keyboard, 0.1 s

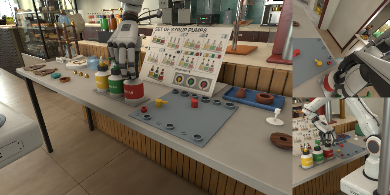R -63 217 729, 0 100 1, -22 1 -97, 52, tips 21 30 176, 34 103 178, 8 103 178, -14 57 86, -32 58 78. Base. Camera 338, -2 41 91, 100 4 0

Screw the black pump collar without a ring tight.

> q11 ring -1 -1 2
